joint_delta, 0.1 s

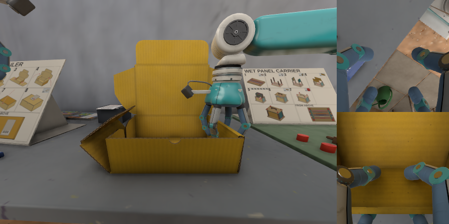R joints 86 47 -70 107 91 -91 122, 437 -132 48, 0 0 -100, 71 -70 0, 42, tips 0 -28 122, 27 0 122, 0 27 122, -27 0 122. L joints 123 92 -95 130 -61 88 -43, 334 305 186, 0 1 -100, -21 -98 -1, 64, tips 0 38 123, 39 0 123, 0 -39 123, -39 0 123. Torso joints 319. Base. Head 0 12. Camera 172 0 162, 98 0 -21, 0 -100 0

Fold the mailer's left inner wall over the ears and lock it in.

R500500500500500500500502t500500501i502500501m500502501r498500501 L500500500500500500500501t500500500i501500500m500500500r500500500 B500500500
